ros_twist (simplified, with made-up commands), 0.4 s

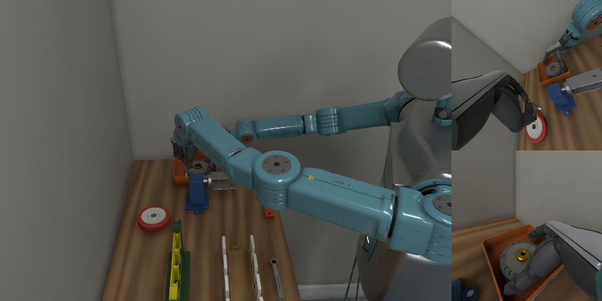R 707 -257 915, 34 48 -81, 82 -57 2, 96, tips 15 -15 121, 21 109 123, 4 109 124. L 657 -34 1076, 0 0 -100, -73 69 0, 2, tips 18 -34 106, 18 -58 107, 7 -45 63. Base. Camera 246 848 1745, 26 -80 -54, -95 -31 0

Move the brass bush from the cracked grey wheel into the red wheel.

right_twist: {linear: {x: 0.000, y: 0.000, z: 0.089}, angular: {x: 0.00, y: 0.00, z: 0.00}}
right_gripper: {position: 0.095}
right_thumb: {thumb_x: 0.000, thumb_y: 0.000, thumb_z: 0.000}
right_index: {index_x: 0.000, index_y: 0.000, index_z: 0.000}
right_middle: {middle_x: 0.000, middle_y: 0.000, middle_z: 0.000}
left_twist: {linear: {x: 0.000, y: 0.000, z: 0.000}, angular: {x: 0.00, y: 0.00, z: 0.00}}
left_gripper: {position: 0.000}
left_thumb: {thumb_x: 0.000, thumb_y: 0.000, thumb_z: 0.000}
left_index: {index_x: 0.000, index_y: 0.000, index_z: 0.000}
left_middle: {middle_x: 0.000, middle_y: 0.000, middle_z: 0.000}
cmd_vel: {linear: {x: 0.000, y: 0.000}, angular: {z: 0.000}}
